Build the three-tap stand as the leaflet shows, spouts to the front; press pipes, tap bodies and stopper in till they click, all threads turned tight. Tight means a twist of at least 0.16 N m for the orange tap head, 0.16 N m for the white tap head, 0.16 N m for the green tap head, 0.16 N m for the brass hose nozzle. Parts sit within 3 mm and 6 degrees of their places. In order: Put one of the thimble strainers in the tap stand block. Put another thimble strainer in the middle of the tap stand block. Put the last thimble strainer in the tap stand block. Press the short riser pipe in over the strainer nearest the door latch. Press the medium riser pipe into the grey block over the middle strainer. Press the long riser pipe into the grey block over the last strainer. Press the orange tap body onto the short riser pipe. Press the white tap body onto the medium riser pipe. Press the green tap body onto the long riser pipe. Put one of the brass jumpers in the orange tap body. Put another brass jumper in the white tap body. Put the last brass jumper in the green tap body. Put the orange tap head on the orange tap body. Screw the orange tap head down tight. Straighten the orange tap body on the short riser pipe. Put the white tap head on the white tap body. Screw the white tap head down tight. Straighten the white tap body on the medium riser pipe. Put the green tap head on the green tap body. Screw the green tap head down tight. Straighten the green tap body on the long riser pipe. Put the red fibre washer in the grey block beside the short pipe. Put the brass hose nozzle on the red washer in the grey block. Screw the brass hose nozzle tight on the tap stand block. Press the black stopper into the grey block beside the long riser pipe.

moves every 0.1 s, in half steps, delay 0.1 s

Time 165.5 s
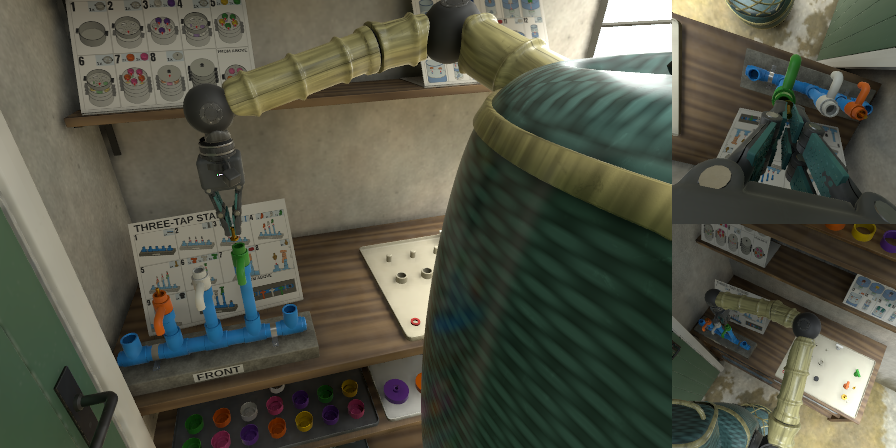C529 R437592417501600500403501477007e548509449

R420546483e426536467
R448546490e450534480
R474540494
R492522500
hold
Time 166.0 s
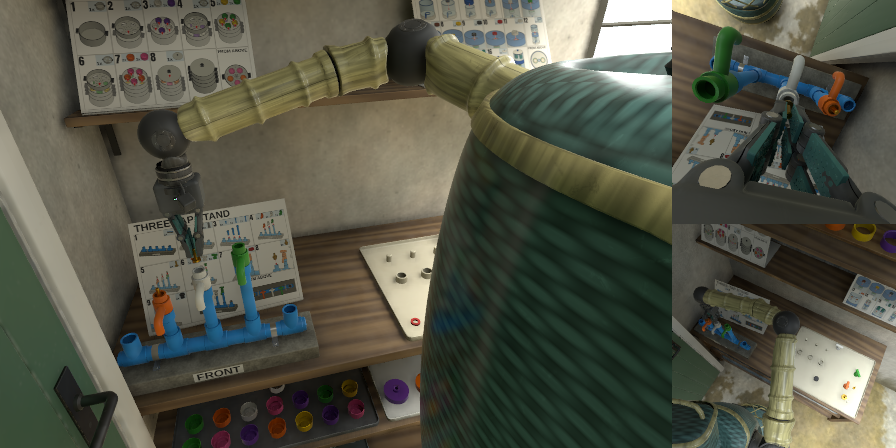C529 R422602414501600500403501477007e536516443

R500500500
hold
hold
hold
R502500500
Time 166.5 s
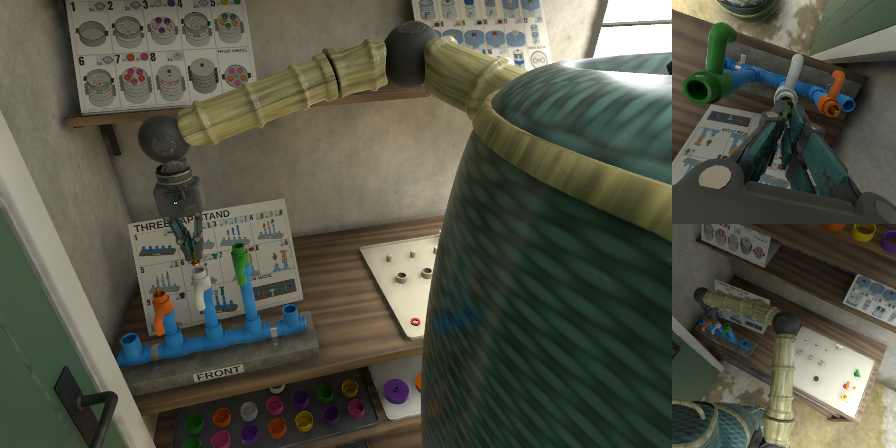C529 R422603414500600500403500477007e535517443

R504500500
R502500500
hold
hold
R500512500
R500522500
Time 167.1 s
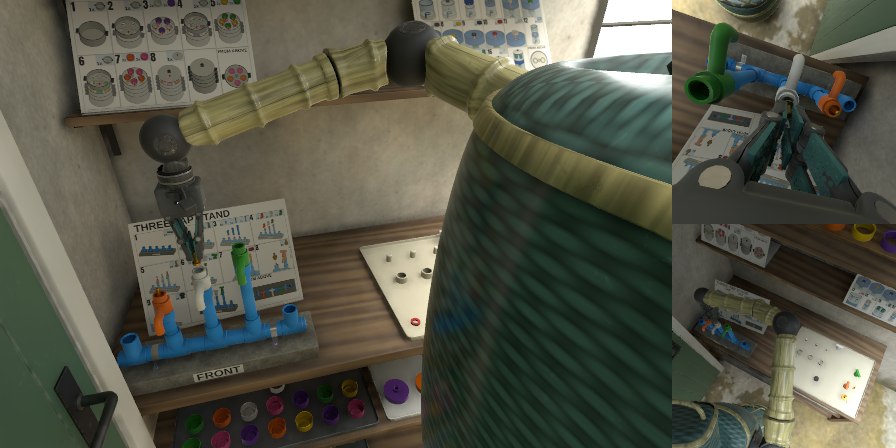C529 R422603414500600500403500477007e536517443

R500524500
R500522502e498516504
R500520500e498518504
R500516500
R500510500
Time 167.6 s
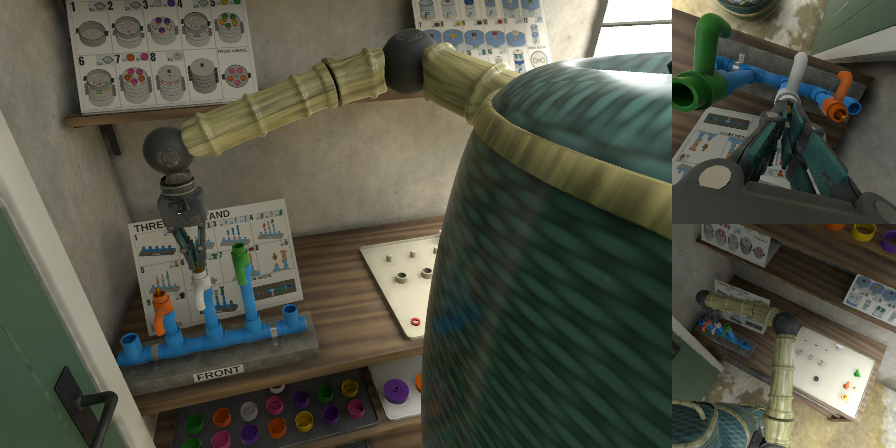C529 R422609414500600500403500477007e535521444

hold
hold
hold
R500500498500500500519
hold
hold
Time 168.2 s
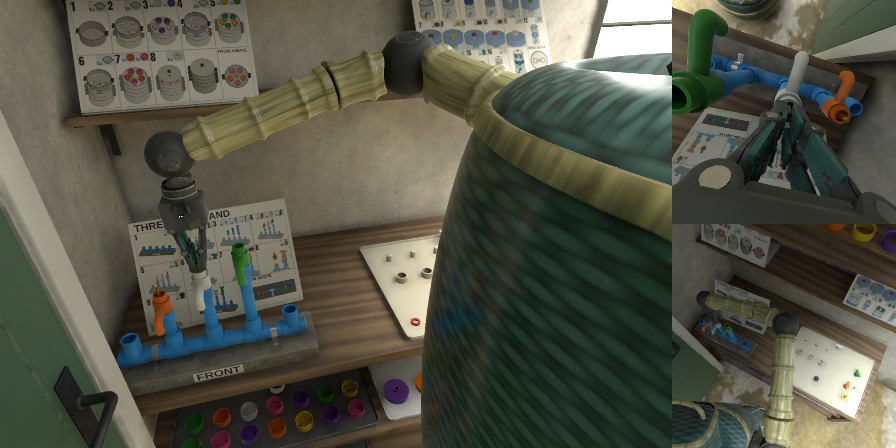C529 R422610414500600500403500477007e535521444

hold
hold
hold
R500482500
R502462502
R516450504e520474506
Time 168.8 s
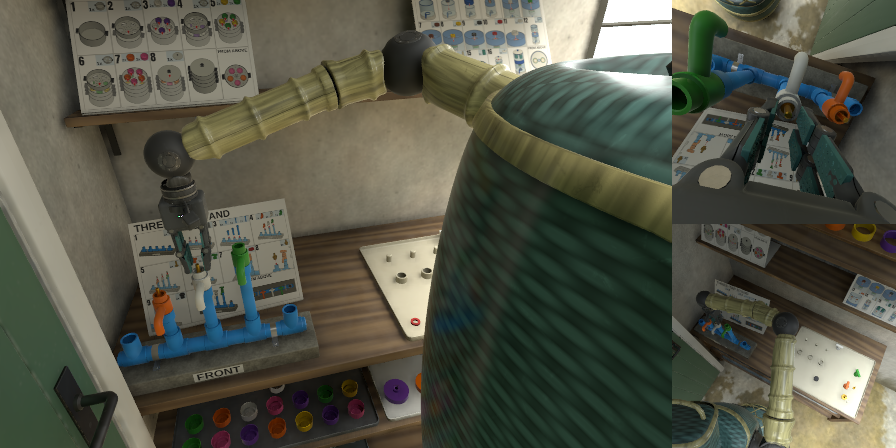C529 R422609414500600500403500477026e535520444

R534446510500502500500e536472516
R560454521500504500500e562466529
R584464531500504500503e580466537
R598480535500504498500e594472541
R604492535498504498500e596478539
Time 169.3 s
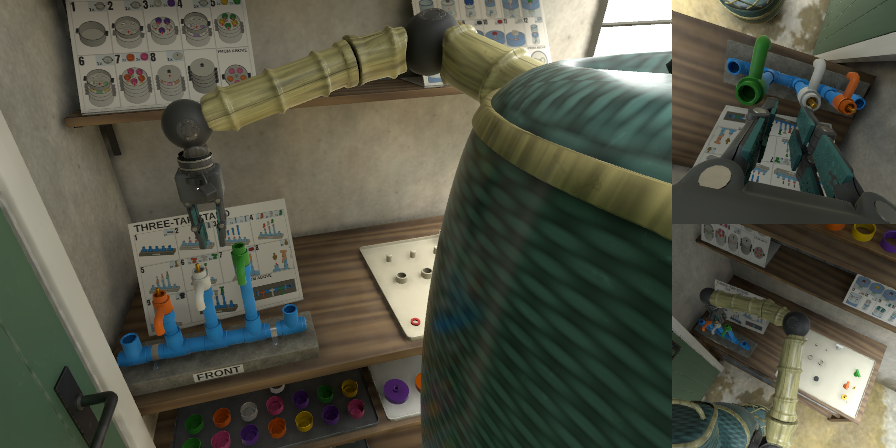C529 R434597418499600501402499479026e548511449

R602504535498506498500e596486537
R602510535500506498500e596494535
R602518535500504498500e594498531
R602524535498504498500e594500527
R600528535500506498500e594506525
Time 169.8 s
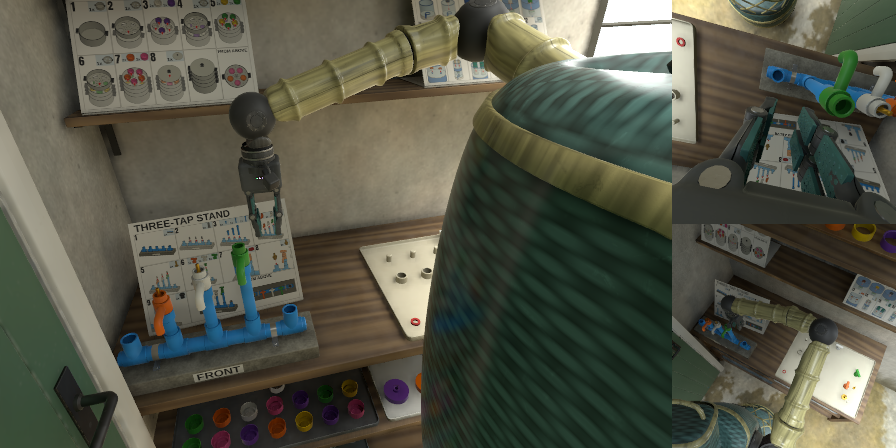C529 R465598429499600500401500484029e579507461

R598530533500506498500e594508521
R598532533e594510517
R598530533500504498500e594508513
R598530533500506500500e596514511
R598532533500506500500e596516507
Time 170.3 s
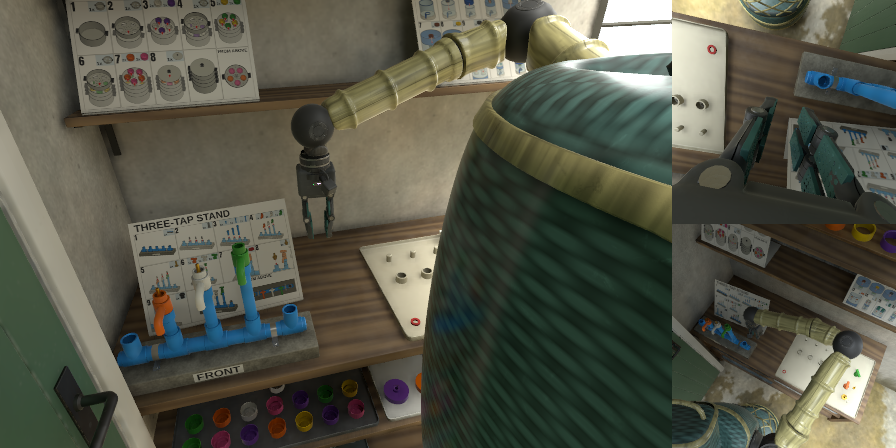C529 R492607438500600501401500488029e606510465

R598532533500504498500e596516503
R598530533500504498500e598518499
R596530533500504498500e596518495
R596532533500506498500e594520491
R592530533e592518487
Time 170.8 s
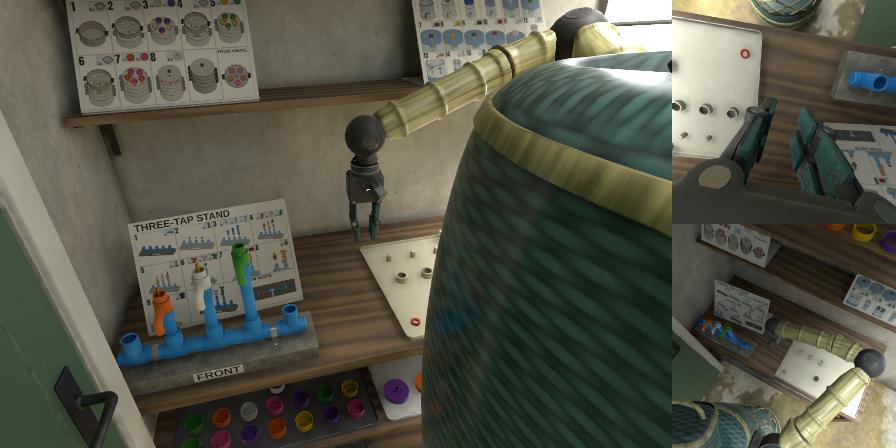C529 R518615448500600500400500493029e633516464

R586528529500504500500e586518483
R566520523e566514485
R546514514500502498500e544508488
R522506508e520502494
Re504504500
